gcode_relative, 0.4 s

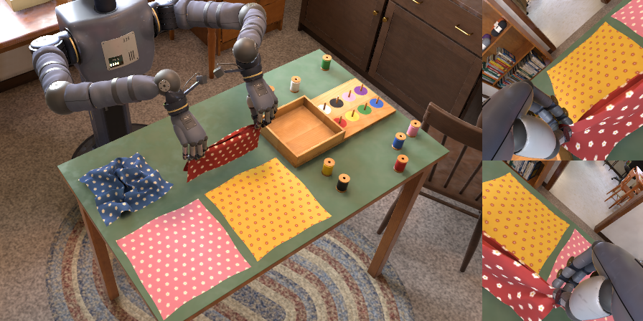R 673 -42 154, 0 0 -100, 100 6 0, 0, tips 15 44 122, 21 57 125, 4 53 124, -12 50 122, -27 52 110. L 672 175 154, 0 0 -100, -100 5 0, 0, tips 15 -46 122, 21 -58 125, 4 -54 124, -12 -51 122, -27 -53 110. Base. Camera 1565 -580 1310, -52 41 -75, 58 81 4

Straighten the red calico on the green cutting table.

T1 G91 G1 X9.6 Y0.6 Z0.1
T2 G91 G1 X9.7 Y0.0 Z-0.1
